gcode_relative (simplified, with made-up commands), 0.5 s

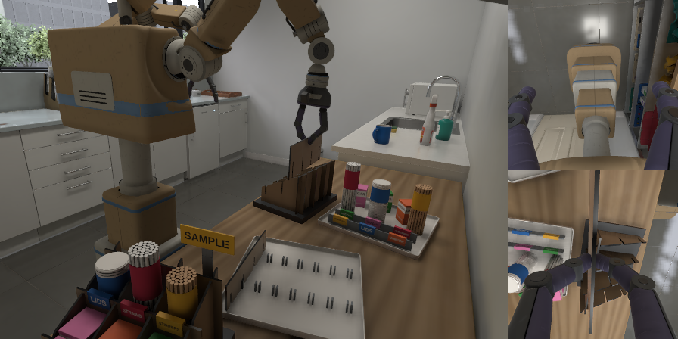R 165 -553 1111, -1 7 -100, 0 100 7, 0, tips 0 -7 145, 0 6 146. L 347 -5 1175, 0 0 -100, 0 -100 0, 126, tips 0 75 146, 0 -74 147. Base. Camera -652 -870 1309, 81 49 -32, 52 -85 3

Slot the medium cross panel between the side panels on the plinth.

T1 G91 G1 X101.1 Y54.0 Z-22.0 A-0.2 B-0.2 C-5.5 S0.0
T2 G91 G1 X0.7 Y0.1 Z-0.1
